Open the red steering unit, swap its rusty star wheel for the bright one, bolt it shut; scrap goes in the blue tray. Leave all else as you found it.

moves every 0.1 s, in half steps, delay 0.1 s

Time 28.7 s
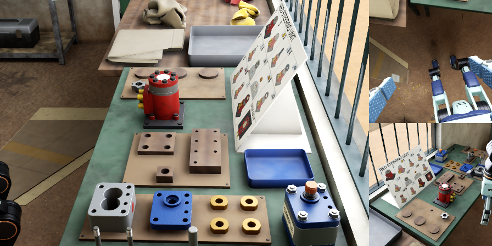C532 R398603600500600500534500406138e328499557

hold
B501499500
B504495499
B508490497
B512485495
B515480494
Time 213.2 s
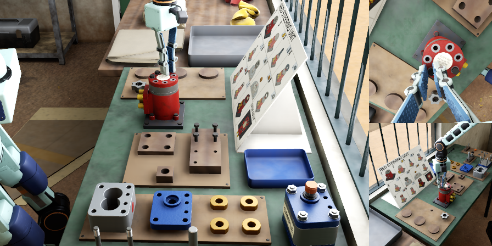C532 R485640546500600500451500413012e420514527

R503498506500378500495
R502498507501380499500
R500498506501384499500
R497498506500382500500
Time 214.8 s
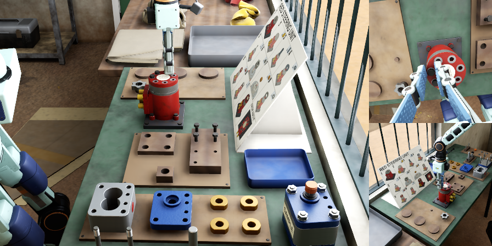C532 R486640546500600500479500402019e420514525

R496500493500620500500
R494500495500604500489
R500500500500520500500
R504500504500430500500
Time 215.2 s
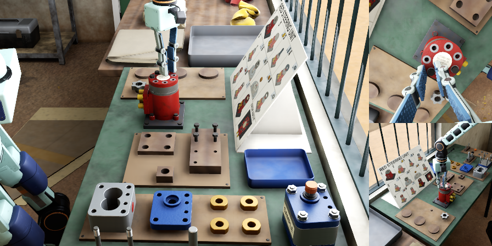C532 R485640545500600500428500430013e418514529

R504500504500388500500
R504498507500380500500
R503498506500382500495
R502498507501380499500
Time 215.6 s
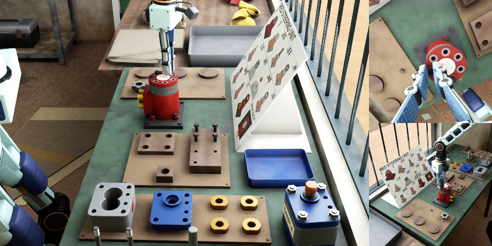C532 R486640547500600499506499400012e421514524

R500498506501380499500
R499498507503380500500
R497498506501380501500
R497498503500390500500
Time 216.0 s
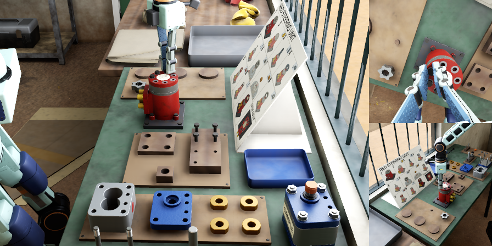C532 R485640548500600500582500442012e424514518

R499498501501430499500
hold
R501498501500496500500
hold
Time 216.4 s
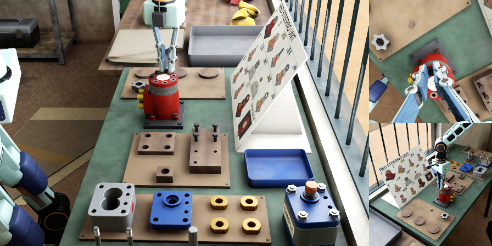C532 R484640548500600500596500470012e424514515

hold
R504500498500552500510
R507500498500602500507
R506500497500618500500
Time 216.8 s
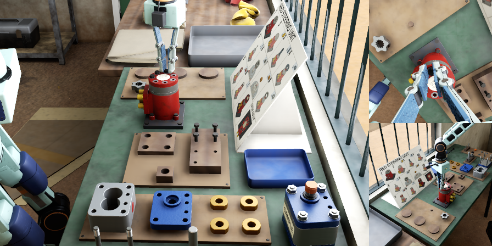C532 R485640548500600500585500448018e424514518

R503500494500620500500
R501500493500620500500
R500500494500620500500
R500500494500618500500
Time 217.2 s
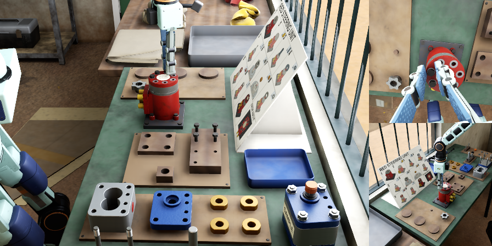C532 R486640547500600500501500400019e421514523

R497500494499618501500e484502534
R497502494499616501500
R497502497500602500489
R499500499500520500500
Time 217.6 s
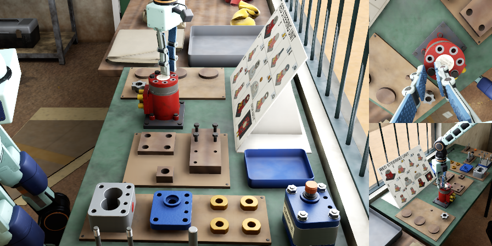C532 R485640545500600500425500433014e418514530

R503498503500430500500
R503498506500388500500
R503498506501380499500
R502498507501382499495
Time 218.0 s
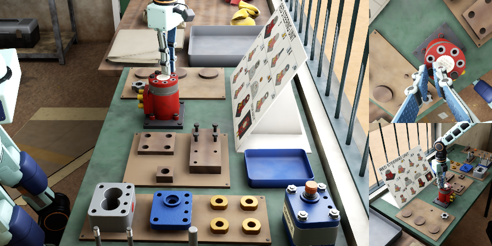C532 R486640546500600500473500404012e421514525

R502498507501382499500
R499498507500382500500
R497498506500382500500
R496498504501382501500
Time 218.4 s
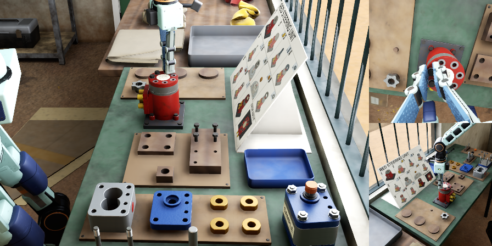C532 R485640548500600499568499426012e423514520

R497498503501390501500
R499498501500434500500
R500498500501486499510
R504498498501546499507
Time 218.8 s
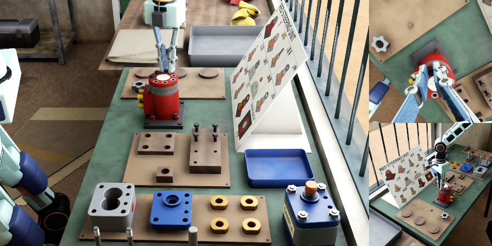C532 R485640548500600500595500468014e424514516

R506500497500594500500
R503502497500616503500
R501502496501616501500
R503500494500618500500
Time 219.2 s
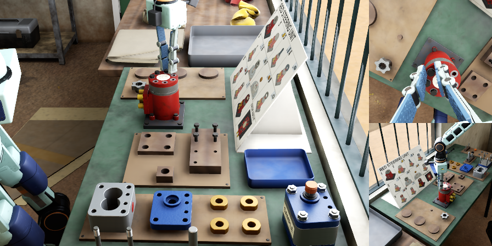C532 R486640547500600501544501410019e422514521

R501500493499618501500
R498500493499620501500
R498500493500618500500
R497500494500618500500
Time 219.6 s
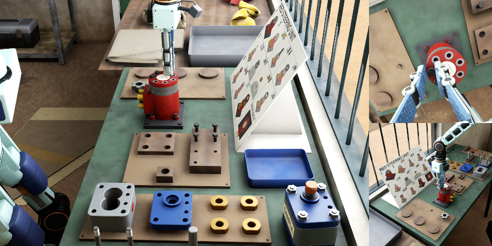C532 R486640546500600500468500405019e420514527

R496500496499602501489
R500500500500520500500
R503500503500430500500
R504500504501388499500
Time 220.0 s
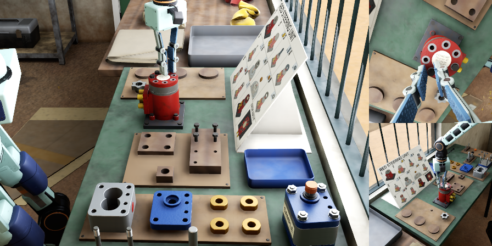C532 R485640546500600500443500418013e419514528

R504500507500382497500
R503500506501382499495
R502500507500382500500
R500500506500380500500
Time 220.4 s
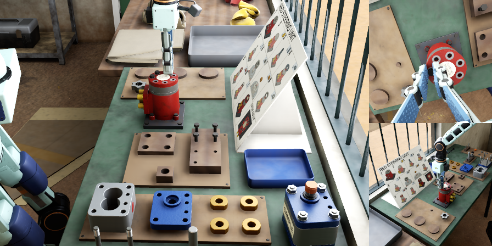C532 R485640547500600500517500402012e422514522

R499500507501380499500
R497500506501384499500
R497500503500390500500
R499500501501432501500
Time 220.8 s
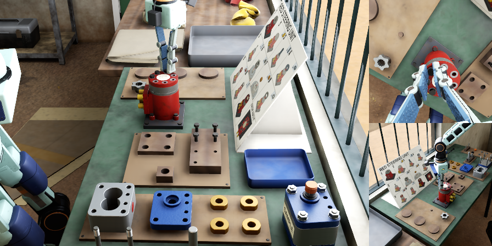C532 R485640548500600499588500452012e424514516

R501500501501486501510
R503500500500546500507
R504500498500594500500
R504500496500614500500
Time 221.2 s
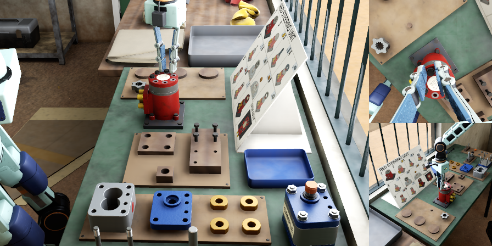C532 R485640548500600500585500447020e424514518

R504500496500618500500
R503500494500620500500
R501500493500618500500
R498500493500618500500
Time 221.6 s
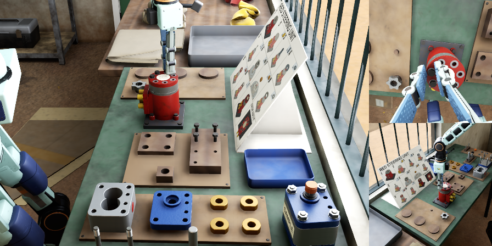C532 R486640547500600500500500400019e421514523

R497500494499616501500e485502533
R497500494499620501500
R497502497500602500489
R499500499500520500500
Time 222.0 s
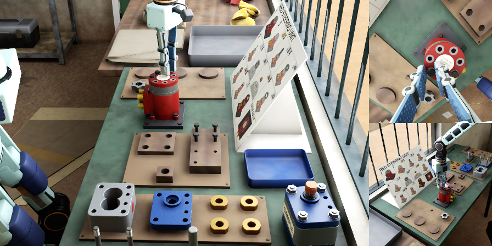C532 R485640545500600500431500428019e418514530

R503500503500430500500
R504500504500388500500
R504500507501382499500
R503498506501382499495
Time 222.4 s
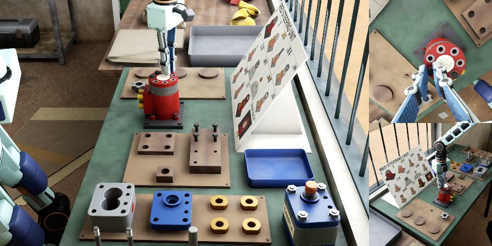C532 R485640546500600500484500401012e421514525

R502498507501382499500
R500498506501382499500
R500498506501380499500
R497498506500382500500
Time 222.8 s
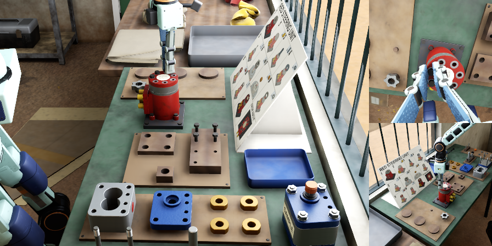C532 R485640548500600500567500426012e423514519

R497498503500388500500
R499498501501432501500
hold
hold
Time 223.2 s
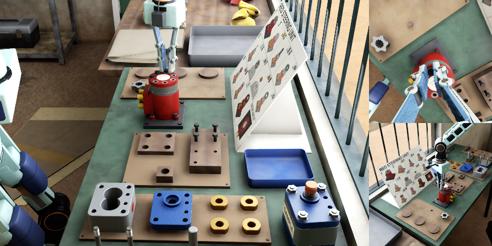C532 R484640548499600500596501471012e424514516

R501500501501500499500
hold
hold
R504500498500552500510
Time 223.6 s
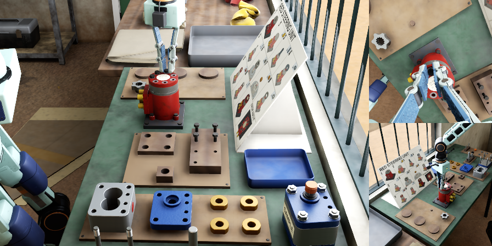C532 R484640548500600500596500471012e424514516

R507500498500602500507
R506500497500618500500
R503500494500618500500
R503500494500618500500
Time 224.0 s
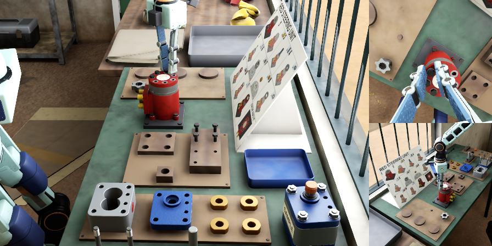C532 R486640547500600500544500410019e422514521

R500500494499618501500
R498502493499620501500
R497500494500618500500
R497500494500618500500
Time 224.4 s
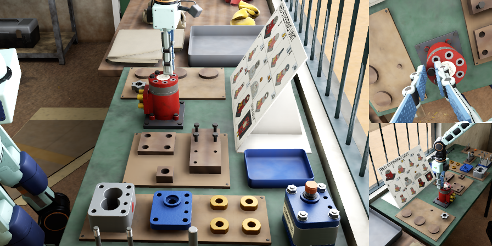C532 R486640546500600500458500409019e420514527

R496500496500602500489
R500502500500520500500
R503500503500430500500
R504498504500388500500
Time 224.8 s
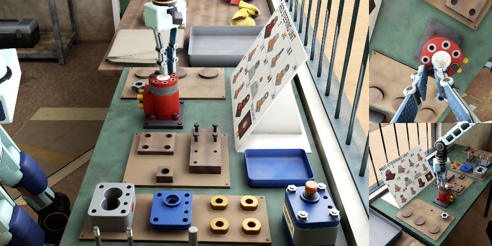C532 R485640545500600500434500425013e419514528

R503498506500382500500
R503498506501382499495
R502498507501382499500
R500498506501382499500
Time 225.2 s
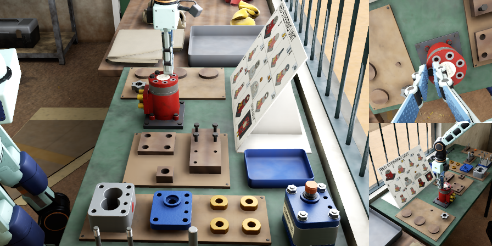C532 R485640547500600500528500404012e422514522

R497498506501380499500
R497498506501380499500
R497498503500390500500
R499498501500432500500
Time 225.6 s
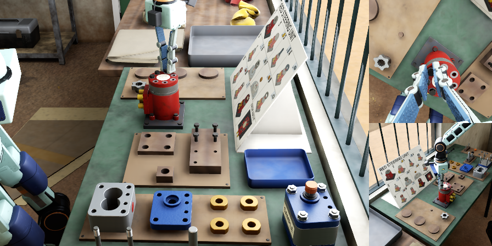C532 R485640548500600500588500452012e424514516

R501498501500486500510
R504498498500546500507
R506500497500596500500
R503502497501614501500
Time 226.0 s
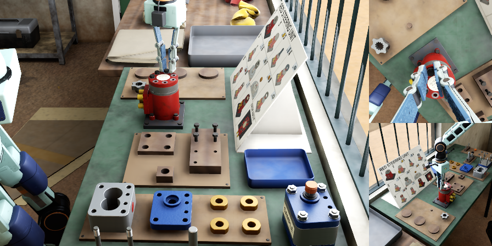C532 R485640548500600500579500439019e424514518

R503500497500620500500
R503500494500618500500
R501500493500620500500
R498502493500618500500e485502533
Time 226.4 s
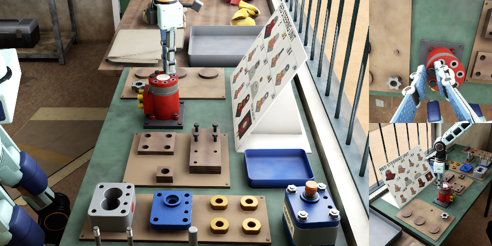C532 R486640547500600500512500401019e421514523

R497502494499618501500
R496500496499616501500
R497500494500602500489
R499500499500518500500
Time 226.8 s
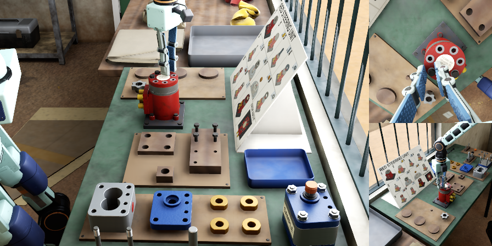C532 R485640545500600500425500434019e418514530

R503500503500430500500
R504498504500388500500
R503498506501382499500
R503498506501380499495
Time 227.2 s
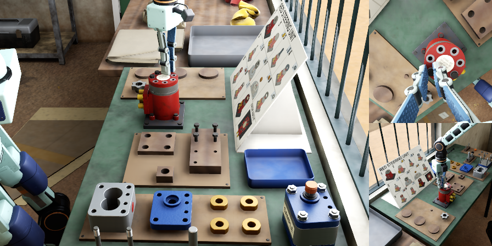C532 R485640546500600500473500404012e421514525

R502498507501382499500
R500498506500384500500
R500498506500382500500
R497498506501382499500
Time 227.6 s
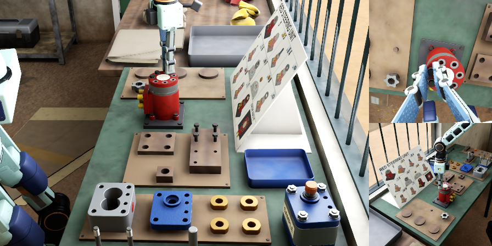C532 R485640548500600499558500419012e423514520

R497498503503388500500
R499498501501432501500
R501498501500484500510
R503498500500548500507
